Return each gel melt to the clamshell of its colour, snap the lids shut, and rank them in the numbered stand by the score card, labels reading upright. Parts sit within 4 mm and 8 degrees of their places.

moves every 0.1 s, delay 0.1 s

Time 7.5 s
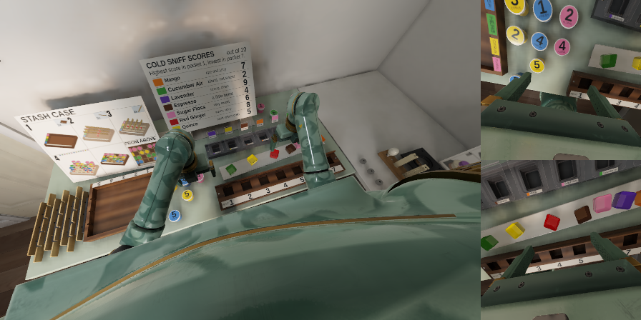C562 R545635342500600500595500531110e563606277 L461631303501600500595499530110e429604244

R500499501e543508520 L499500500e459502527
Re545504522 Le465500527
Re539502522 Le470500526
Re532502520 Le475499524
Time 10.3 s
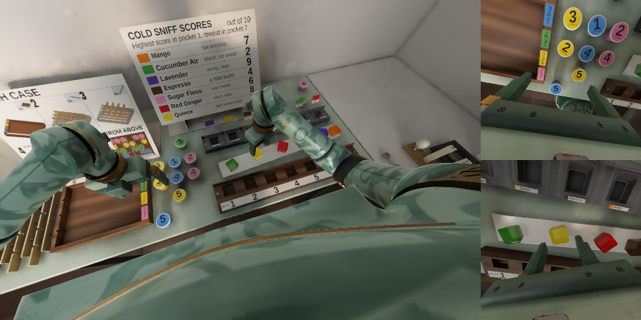C562 R515624330499600500575501566054e573594294 L432606286501600500595499530110e380571239

R500502500
hold
hold
hold
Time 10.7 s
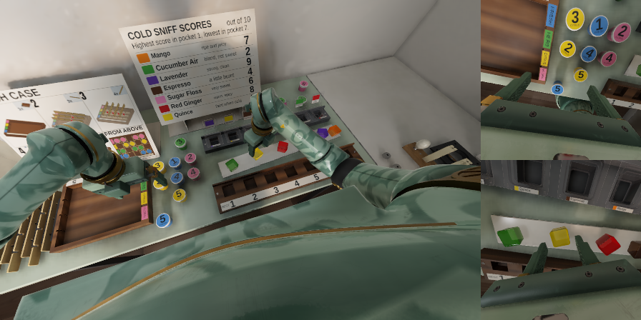C562 R515626330499600500575501566054e573595293 L431606285501600500595499530110e379571238

R500506499
R499512499
R499514499499501500500
R499512500e497504493
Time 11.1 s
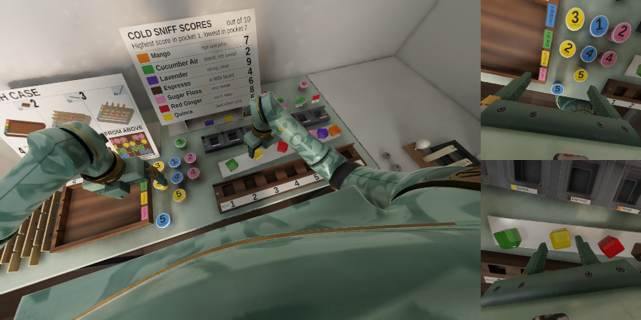C562 R514630330499600500575501566054e571597290 L431606285501600500595499530110e379571238

R500508500
R500503500
hold
hold
R500499500501500500479
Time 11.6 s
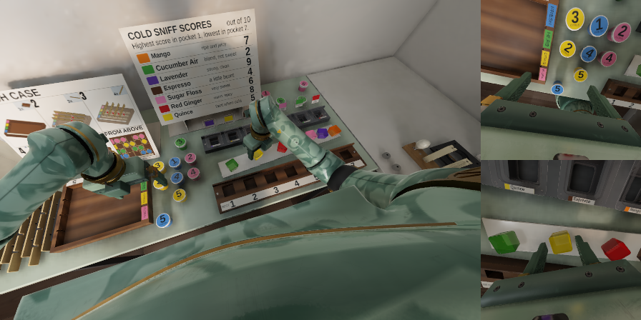C562 R514632330499600499576501565054e570598289 L431606285501600500595499530110e379571238

hold
hold
hold
R500499500500500500496
R500492499
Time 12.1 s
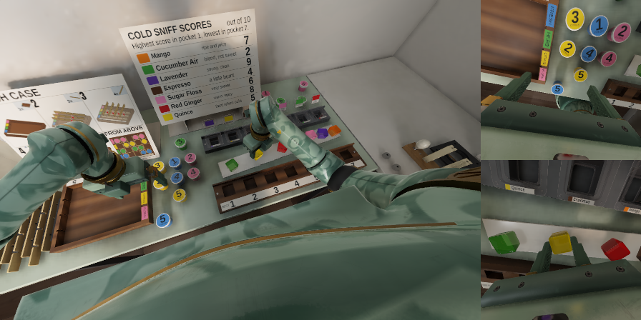C562 R514632330499600500576501565037e570598289 L431606285501600500595499530110e379571238

R499484501500501500500
R492476507499504500500
R482472515499507500500
R471480524500512500500
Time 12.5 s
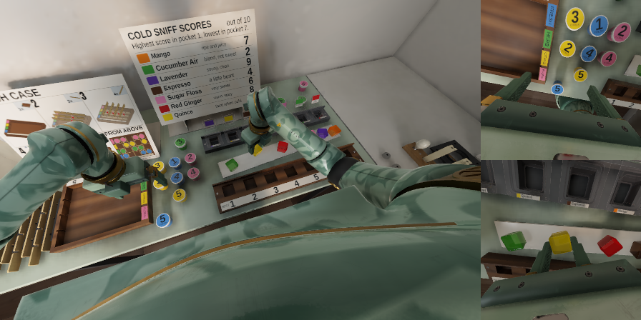C562 R512624332499600500578501562037e570595294 L431606285501600500595499530110e379571238

R464492530500517500500e457491518
R462499531500518500500e452492511
R465499529501517501500
R474499521501513501500
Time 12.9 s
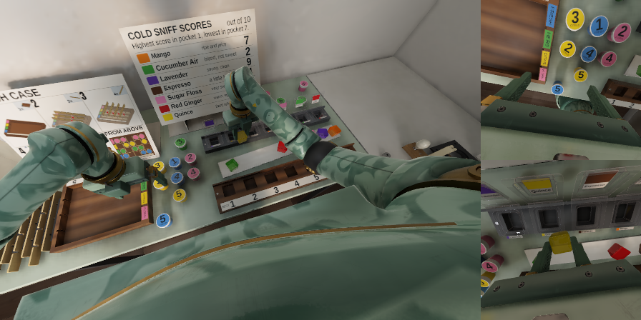C562 R497621344500600499591501542037e554590303 L431606285501600500595499530110e379571238

R484500512501508501500e473498496
R492500506501504500500e484501495
R497501503
hold
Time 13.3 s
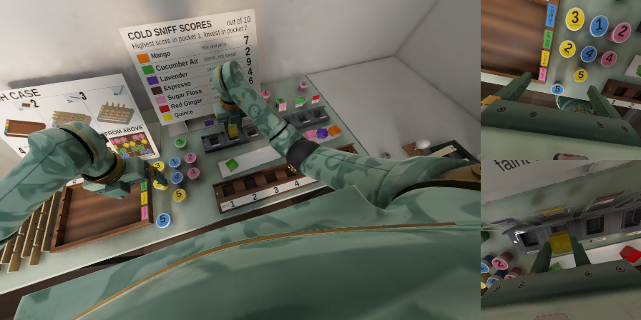C562 R490621349499600499595501532037e541588303 L431606285501600500595499530110e379571238

hold
hold
R500506500
R500513501
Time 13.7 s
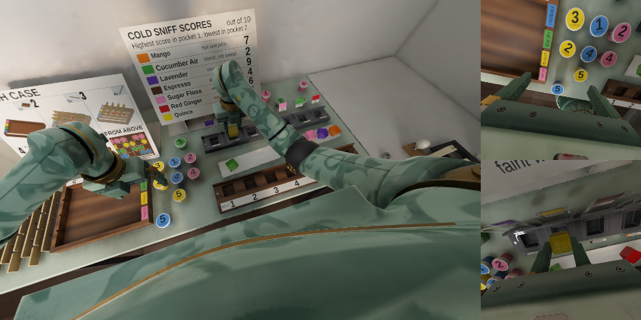C562 R490622350499600500595501532037e540589302 L431606285501600500595499530110e379571238

R500516500
R500515500e490507486
R500509499e491505489
R500503499501499500510
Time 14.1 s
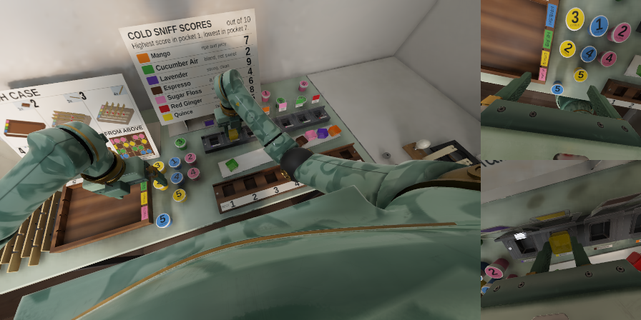C562 R490628350499600499595501532037e537590298 L431606285501600500595499530110e379571238

R501500500501499500507
R501500500500500500500
hold
hold
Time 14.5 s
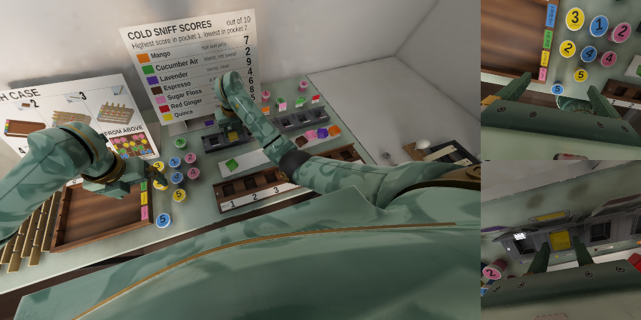C562 R490628350499600500594501533044e536591297 L431606285501600500595499530110e379571238

hold
R500494498
R500488495500499500510
R500489481500494500500
R500494465500489500500
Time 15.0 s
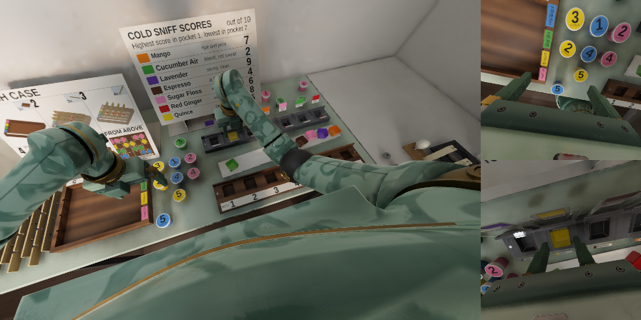C562 R490626349499600500594501533055e537591298 L431606285501600500595499530110e379571238

R500498454500485500500e526511493
R499499451499483500500e526508494
R499501453499483500500e522507494
R499502458499485500500e516506493
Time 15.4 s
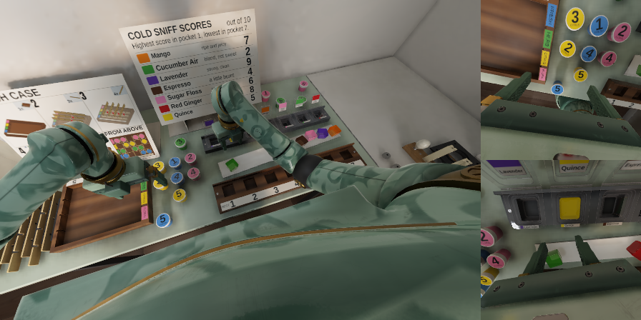C562 R490624332499600501586501552054e547595295 L431606285501600500595499530110e379571238

R500503469499491499500
R500502481499496499500
R500502489
R500502495
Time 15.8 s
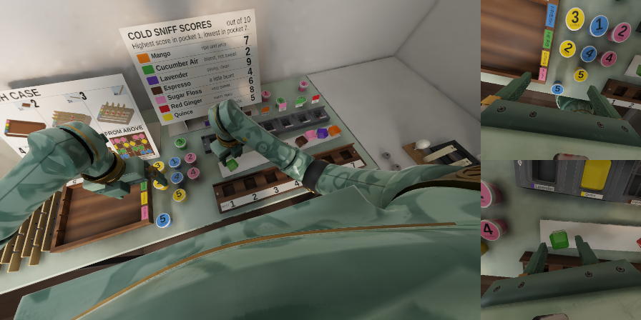C562 R490625319499600501577500563054e552597292 L431606285501600500595499530110e379571238

R500502498
hold
hold
hold
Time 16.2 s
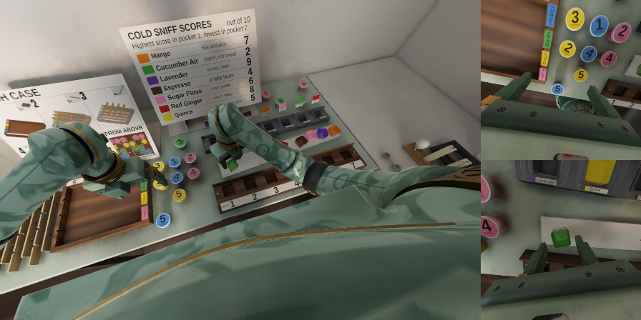C562 R490626317500600500577501564054e552598291 L431606285501600500595499530110e379571238

R500505500
R500511499500501501500
R501514499
R501512499500502500500
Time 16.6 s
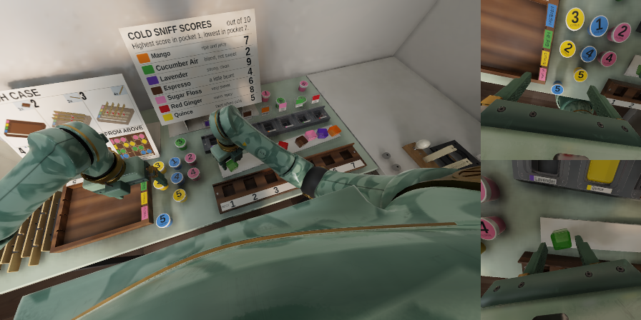C562 R490629317499600499578501563054e551599288 L431606285501600500595499530110e379571238

R501507500
R501503500
hold
hold
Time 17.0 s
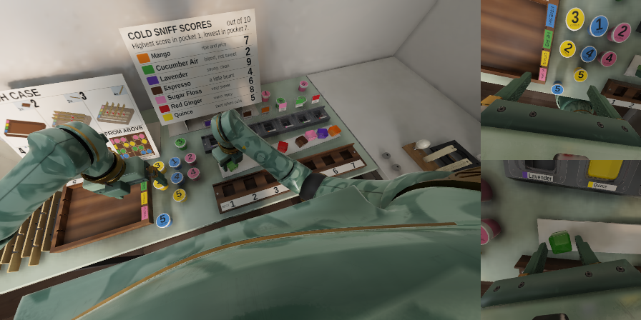C562 R490632317499600499579501562054e550601284 L431606285501600500595499530110e379571238

R500500500500500500479
hold
hold
hold
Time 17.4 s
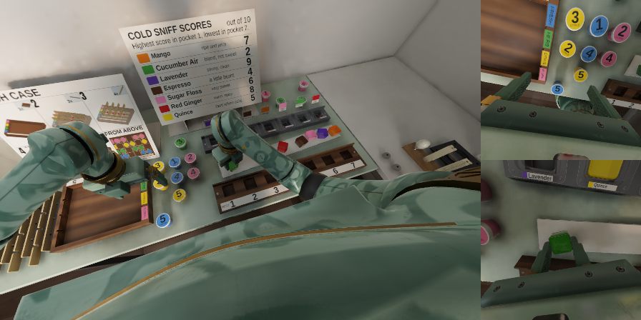C562 R490632317499600499579501562037e550601284 L431606285501600500595499530110e379571238

R500498499
R500492499
R501484501
R509476506500497500500
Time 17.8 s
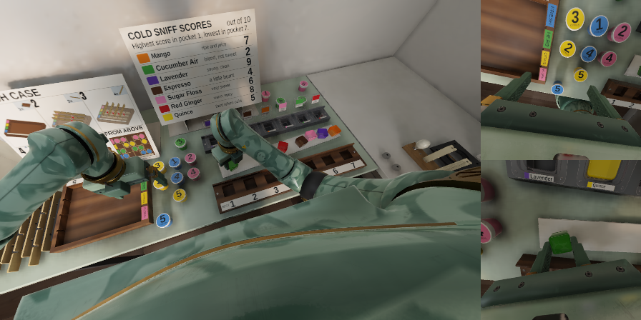C562 R490628317499600500579501562037e551600287 L431606285501600500595499530110e379571238

R518472513500493500500e524481536
R529480521500488500500e530483528
R537492528499484500500e531488515
R541498531499481500500
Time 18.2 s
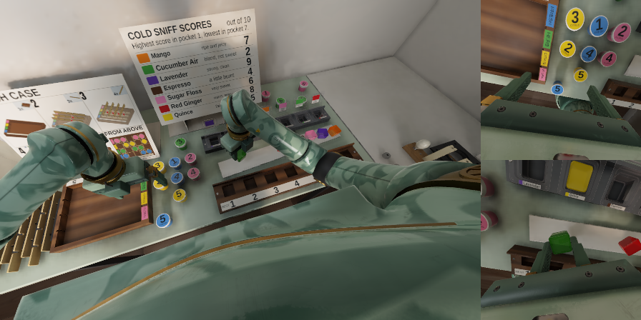C562 R499621324499600500570501572037e560594297 L431606285501600500595499530110e379571238

R542499531500481500500
R542500530501481500500
R541500530501481499500
R541499530501481499500
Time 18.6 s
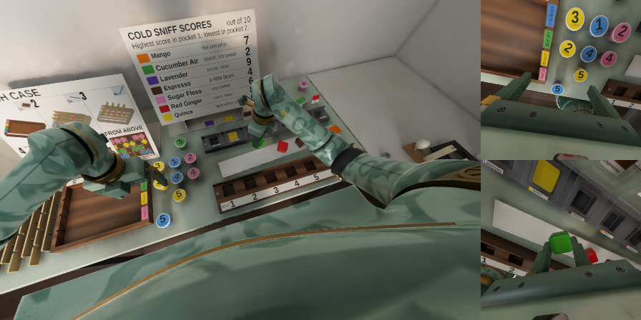C562 R517621337499600499546501589037e572591299 L431606285501600500595499530110e379571238

R541499531500481500500e515495500
R541499530500481500500e509499497
R541499529501481500500e506499499
R541500530501482499500e504498501
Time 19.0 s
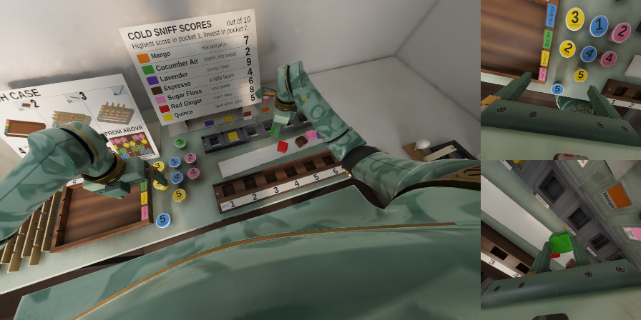C562 R534621351499600499519501598037e579589299 L431606285501600500595499530110e379571238

R542500530501481499500e501497504
R541499530501481499500e498496506
R540499530501481500500e496494508
R538500528501482500500e495493510
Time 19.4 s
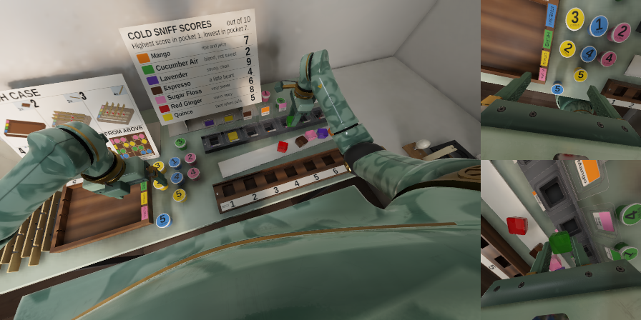C562 R552621364499600499491500600037e580588300 L431606285501600500595499530110e379571238

R534500525501484499500e494493511
R524500518501489499500e495494510
R515499511500493499500e496496507
R508499505e496499503
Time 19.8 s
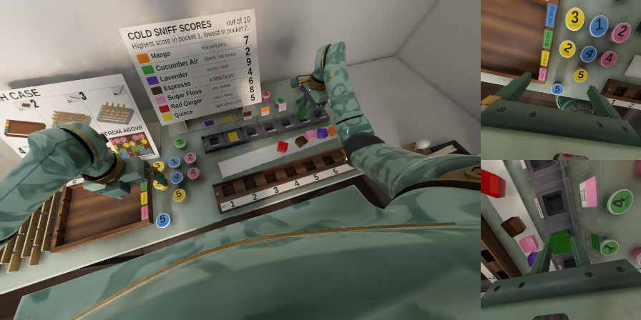C562 R565621374499600499471500596037e578585305 L431606285501600500595499530110e379571238

R503499502e495500501
R501499501501499500500e495501500
Re496501500
R500500500
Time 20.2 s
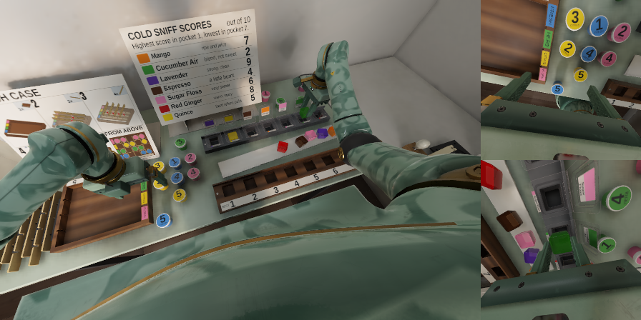C562 R566621375499600500468500595037e576585306 L431606285501600500595499530110e379571238

hold
hold
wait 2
R500506500500501500500
R501514500
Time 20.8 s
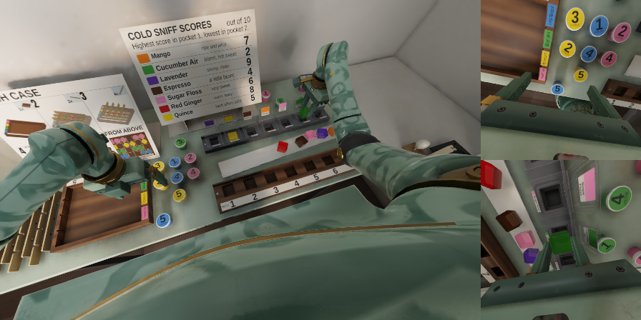C562 R566621375499600500468500595037e576585306 L431607285501600500595499530110e379571238

R501517500
R500514500
R499509499e490505499
R500503499500500499510e491503500
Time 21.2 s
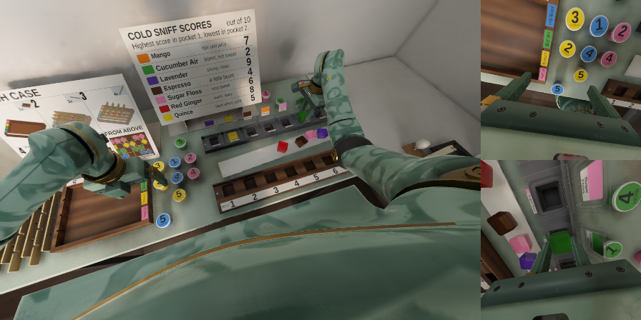C562 R566628375499600500469500595037e572587305 L431606285501600500595499530110e379571238

R500500499500500500507
hold
hold
hold
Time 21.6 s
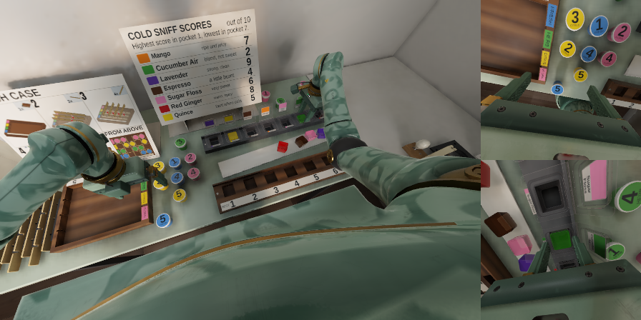C562 R567628375499600500469500595044e570587304 L431606285501600500595499530110e379571238

hold
hold
R500494499
R501488495500500500510
R506489481500498500500
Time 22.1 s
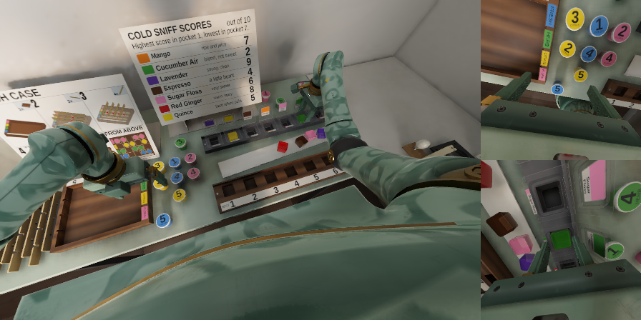C562 R567626374499600500469500595046e572587304 L431606285501600500595499530110e379571238

R509494466500496500500
R510498459500495500500
R509500459499496500500
R507502469499497500500
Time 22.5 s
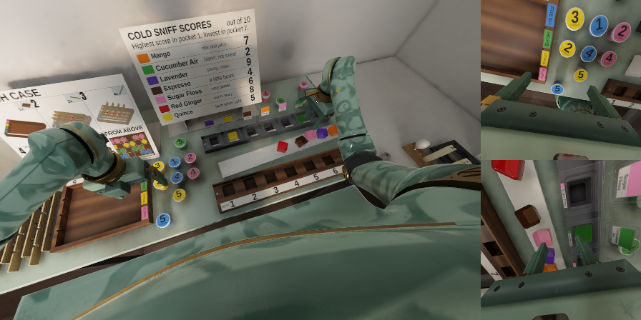C562 R570624361500600501464499593054e580592295 L431606285501600500595499530110e379571238

R505503480
R503503490
R501503495
hold
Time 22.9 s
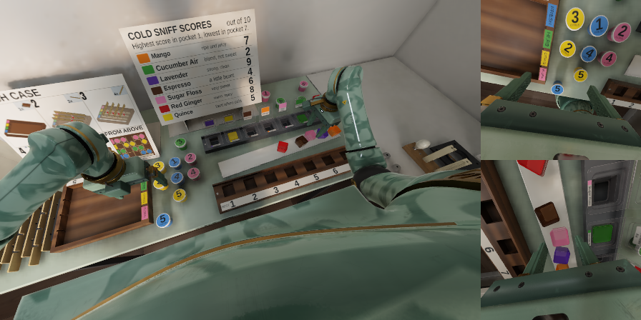C562 R572626353500600500463500593054e585595287 L431606285501600500595499530110e379571238

hold
R501500499
hold
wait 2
R500497500500503500500
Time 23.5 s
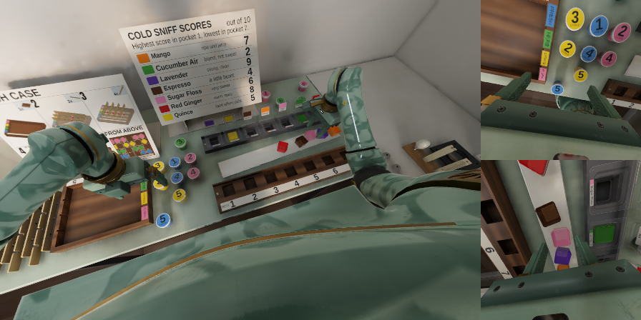C562 R572626353500600500463500593054e586595286 L431606285501600500595499530110e379571238

R500495500500506500500
R500497500500509500500
R500500500500510500500
R500502500500507500500
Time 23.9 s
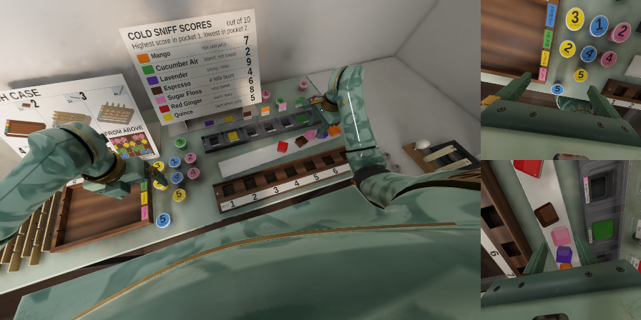C562 R572625353500600500474500597054e585595287 L431606285501600500595499530110e379571238

R500503500
hold
hold
hold
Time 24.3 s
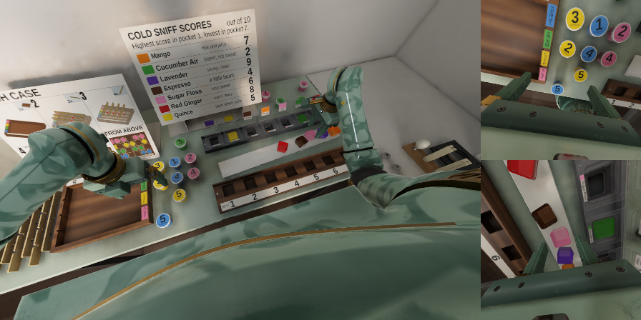C562 R572626353500600500476500597054e584595287 L431606285501600500595499530110e379571238

R500506499500497500500
R500512499500495500500e496503497
R500514500500494500500
R500512500500494500500
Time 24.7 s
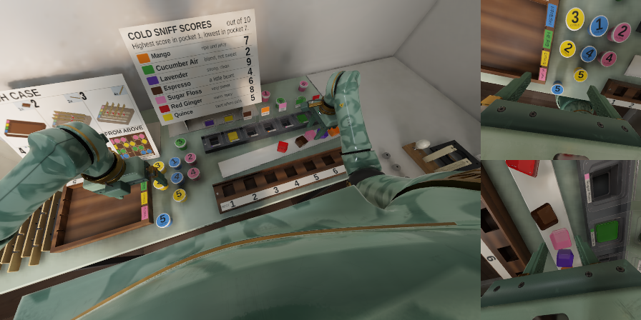C562 R572630353500600500470500596054e582596285 L431606285501600500595499530110e379571238

R500508499
hold
hold
hold
R500500500500499500479
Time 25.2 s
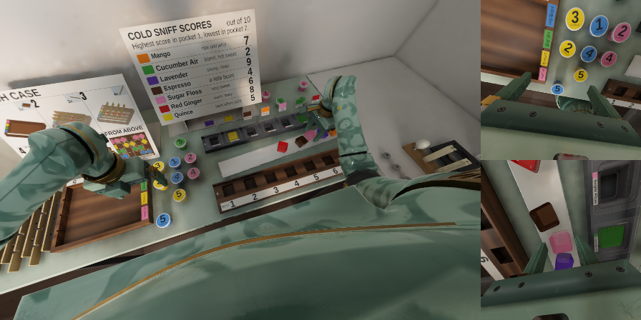C562 R572632353500600500468500595054e581597285 L431606285501600500595499530110e379571238

hold
hold
R500499500
R500495500
